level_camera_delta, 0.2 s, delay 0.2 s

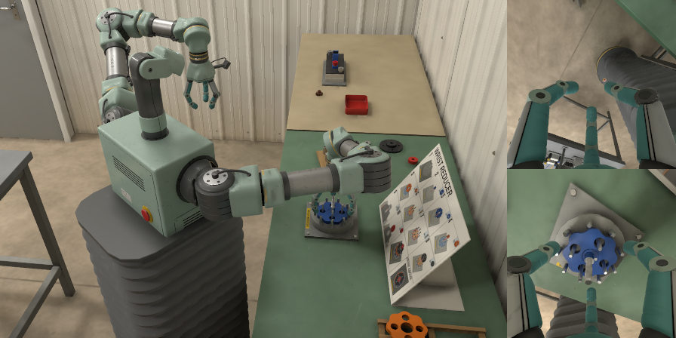R 219 1024 1208, 0 100 0, -13 0 -99, 105, tips 0 -60 147, 52 30 147, -53 30 146. L -191 770 1445, 0 100 0, 82 0 -57, 45, tips 0 31 147, 27 -15 147, -27 -15 147. Base. Camera 1965, -2 59 81, 100 4 0

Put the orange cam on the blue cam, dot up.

R500442473500500500499t500499500i500500500m500500500 L500500500500500500499t500500500i500500500m500501500 B500500500
